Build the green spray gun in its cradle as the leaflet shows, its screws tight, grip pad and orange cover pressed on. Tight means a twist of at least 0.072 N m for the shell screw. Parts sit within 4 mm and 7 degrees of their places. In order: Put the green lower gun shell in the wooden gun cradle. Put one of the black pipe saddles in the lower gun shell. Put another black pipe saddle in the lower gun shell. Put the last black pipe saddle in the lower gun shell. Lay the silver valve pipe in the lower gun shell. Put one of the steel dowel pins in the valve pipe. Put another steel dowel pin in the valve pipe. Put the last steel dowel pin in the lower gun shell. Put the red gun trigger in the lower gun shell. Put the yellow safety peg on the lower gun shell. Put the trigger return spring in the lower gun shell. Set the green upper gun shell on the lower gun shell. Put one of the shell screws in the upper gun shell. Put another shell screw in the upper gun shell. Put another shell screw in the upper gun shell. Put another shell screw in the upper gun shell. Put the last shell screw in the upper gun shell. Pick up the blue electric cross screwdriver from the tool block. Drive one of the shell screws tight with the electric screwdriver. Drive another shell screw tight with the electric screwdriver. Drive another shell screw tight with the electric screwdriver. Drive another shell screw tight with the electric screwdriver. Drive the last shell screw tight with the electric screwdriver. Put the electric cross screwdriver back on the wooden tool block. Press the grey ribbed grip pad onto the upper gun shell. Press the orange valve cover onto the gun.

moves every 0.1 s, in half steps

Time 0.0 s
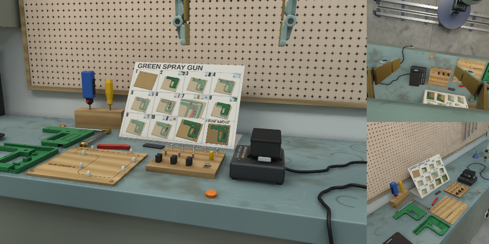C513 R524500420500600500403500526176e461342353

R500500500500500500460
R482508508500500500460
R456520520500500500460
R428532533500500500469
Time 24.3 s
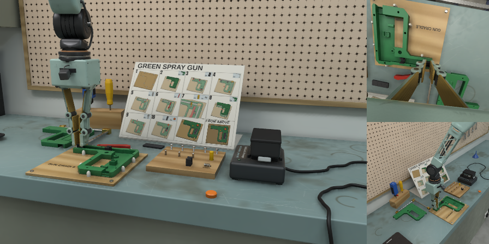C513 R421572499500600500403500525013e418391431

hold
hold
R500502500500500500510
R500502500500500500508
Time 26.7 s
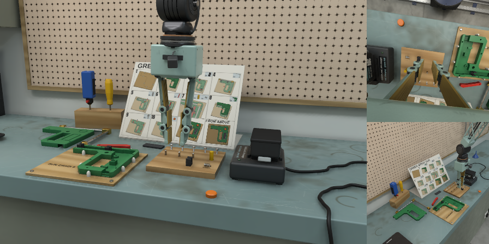C513 R498561469498600500404498526030e466380409

R571522474
R535530488
R508526497
hold
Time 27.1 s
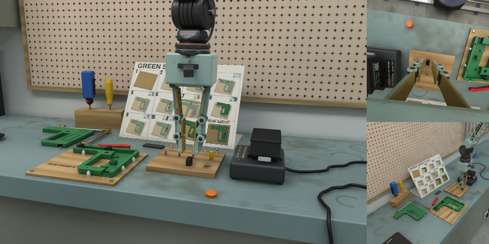C513 R505566467499600500404499527030e474383409

R499504502
hold
hold
hold
hold
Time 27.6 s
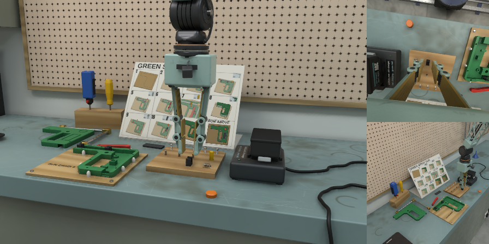C513 R505566467500600500404500527030e473384409

hold
R500508500500500500494
R500518500
R500526500
R500524500
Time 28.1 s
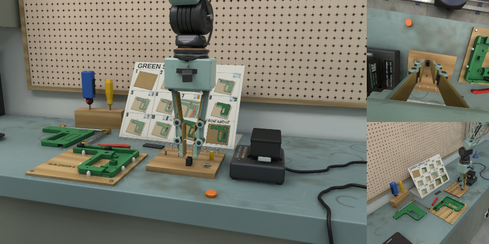C513 R505569467500600499404500527024e474386411

R500514500
hold
hold
R500500500501500498477
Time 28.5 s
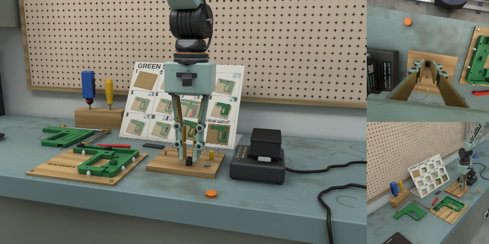C513 R505571467500600500404500527024e474387412

hold
hold
hold
hold
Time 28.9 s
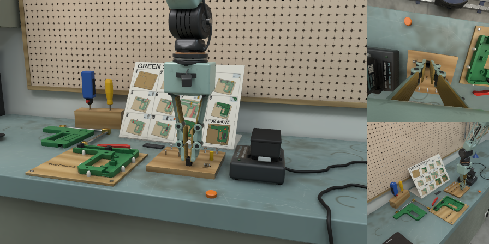C513 R505571467500600500404500527014e474387411

hold
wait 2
R500486500
R500472500500498500500
R496464499500486500500
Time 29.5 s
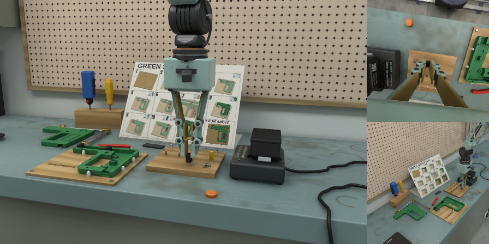C513 R505567467501600500403500525013e473385410

R489468498499472502500
R474476493499464502500
R464482490499462502500
R454490486500460500500
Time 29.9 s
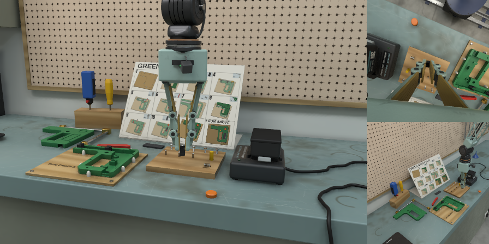C513 R499563465500600500400500500013e470380408

R447496485500460500500
R442500484499460502500
R445500484499460502500
R447498485499460502500
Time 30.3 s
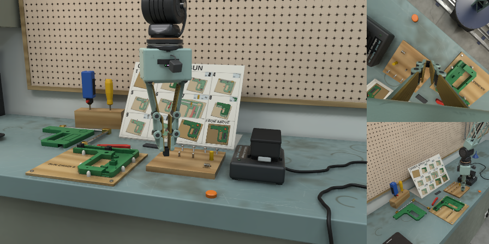C513 R488562462501600500404501471013e463376407

R445500484499460502500
R447500485499460502500
R447500485499460502500
R447500485499460502500
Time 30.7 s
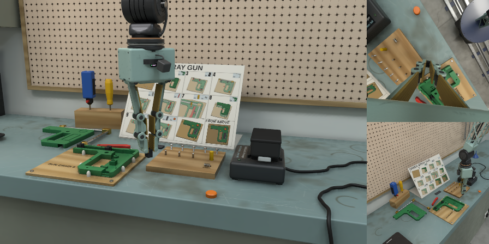C513 R477562459501600500417501445013e456374407

R445500484499460502500
R445500484499460502500
R446500482500460503500
R447500485500460503500
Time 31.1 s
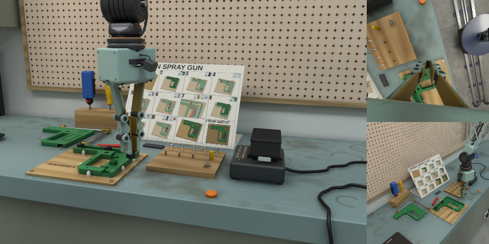C513 R466562455501600501436501423013e450371407

R447500485499460502500
R447502485499460502500
R449504485499462502500
R460512488499462502500
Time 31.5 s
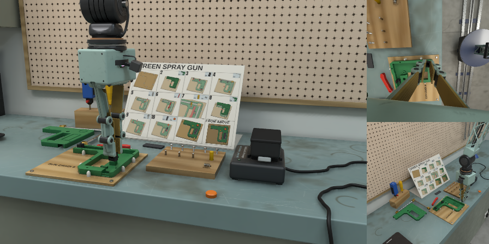C513 R455563452501600500460501408013e443370408

R473520492499466502500
R487524497500476503500
R494522498500486503500
R498512499
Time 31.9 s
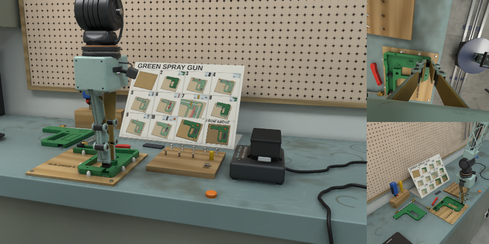C513 R453567451500600500475500403013e442372411

hold
hold
hold
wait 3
R502504501
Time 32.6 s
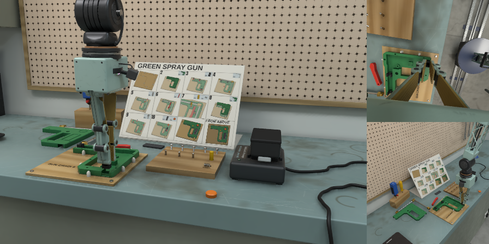C513 R453568452500600500475500403013e442373411

R502508501
R502514501
R500516500
R500518500
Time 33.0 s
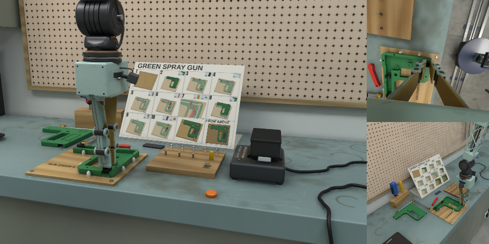C513 R453571452500600500475500403013e443374413

R500516500
R500510500
hold
hold
R500502500500500500510
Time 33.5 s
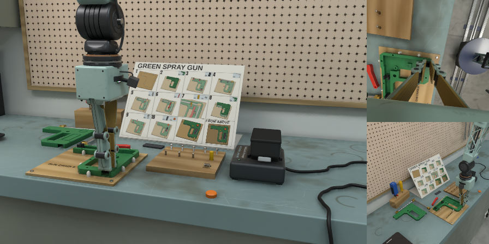C513 R453572452500600500475500403013e443376414

R500502500500500500508
hold
R500500500
R500496500
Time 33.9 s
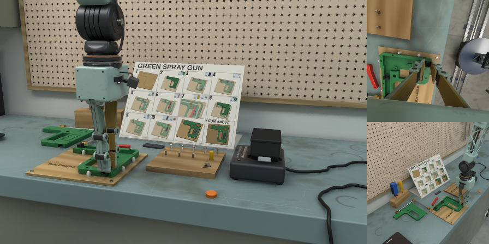C513 R453572452500600500475500403022e443376414

R500480500
R500464503500502500519
R495454517500514500500
R490458539500528500500
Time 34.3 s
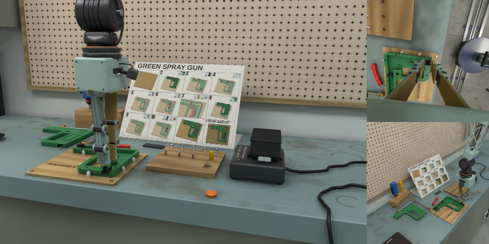C513 R453568452500600501473501404024e442372410

R482474569497536500500
R479488591497540500500
R478498603500540500500
R477500602502540501500
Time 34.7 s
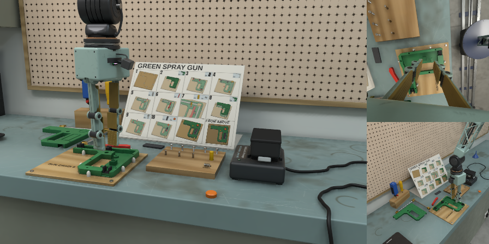C513 R449563470500600499446499416041e437375414

R475498601503540500500
R475500604503540500500
R474498602503540500500
R477498602504540501500
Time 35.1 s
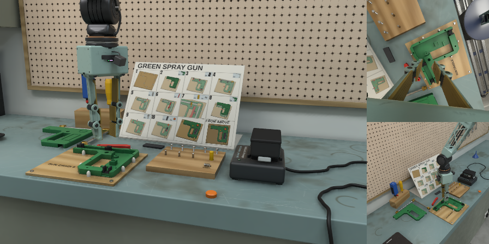C513 R444562490500600498425499434041e432383423

R477500602506540500500
R477498602506540500500
R477500602503538500500
R477500602503538500500
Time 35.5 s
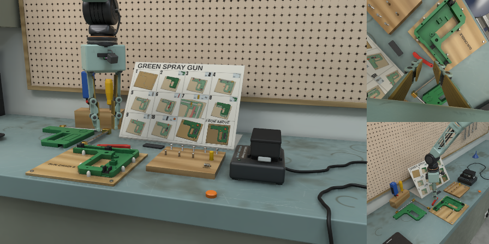C513 R439561511500600498409499458041e429392431

R477500599506540500500
R477500602506540500500
R475500604506540500500
R475502604504540501500
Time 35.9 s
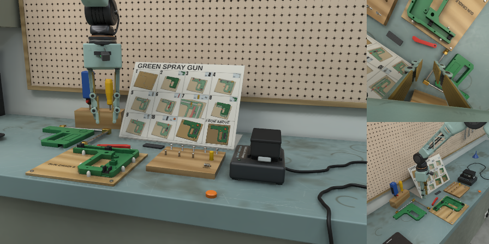C513 R434561532500600498401500486041e425405440

R478500601506540500500
R479502599506538500500
R480512586506536500500
R485522569504534501500
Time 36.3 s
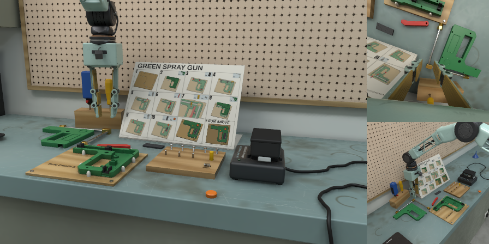C513 R429561551500600498401500513041e422422448

R491530540504522501500
R498530517506512500500
R500518503506504500500
hold
